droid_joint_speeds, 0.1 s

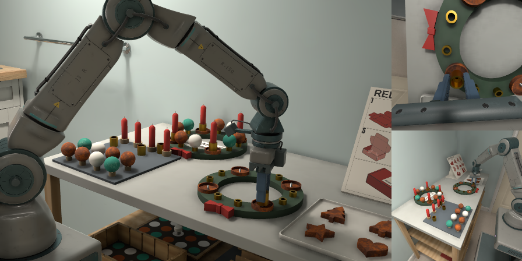R joints 33 31 -10 95 6 54 -150, 467 -350 52, 1 -1 -100, 97 25 0, 26. Torso joints 394. Base. Camera -449 -787 491, 79 55 -28, 58 -82 3

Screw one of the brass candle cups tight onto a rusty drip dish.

[0.00, 0.04, 0.01, 0.00, 0.00, -0.03, 0.00, 0.82, 0.000, 0.000, 0.000, 0.00]
